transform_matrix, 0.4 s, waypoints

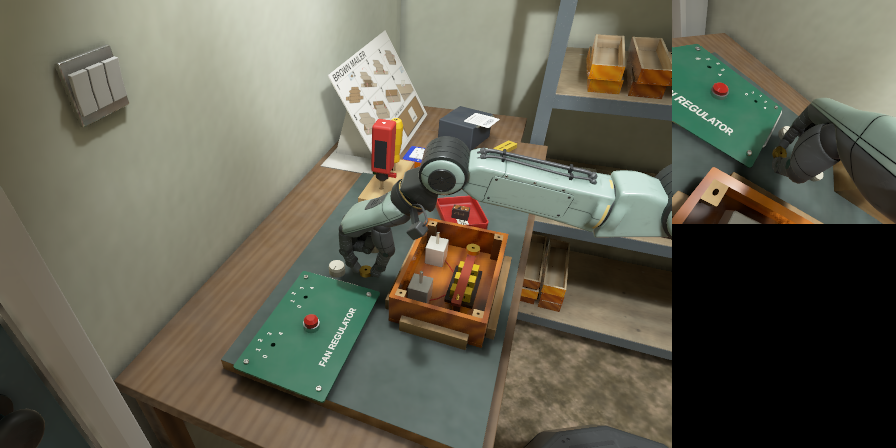R 298 556 64, 0 0 -100, 50 86 0, 6, tips 19 39 148, 21 75 150, 8 52 84, -13 48 75. Base. Camera -342 648 649, 80 -5 -60, -10 -99 -6
matrix: -0.863 0.505 0.003 0.298 0.505 0.863 -0.001 0.556 -0.003 0.001 -1.000 0.064; gripper: 0.006; thumb: 0.019 0.039 0.148; index: 0.021 0.075 0.150; middle: 0.008 0.052 0.084; ring: -0.013 0.048 0.075
base: 0.000 0.000 0.000

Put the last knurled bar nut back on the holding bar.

matrix: -0.864 0.504 0.003 0.270 0.504 0.864 -0.002 0.519 -0.004 0.000 -1.000 0.130; gripper: 0.000; thumb: 0.021 0.056 0.143; index: 0.024 0.058 0.144; middle: 0.008 0.052 0.079; ring: -0.013 0.049 0.071
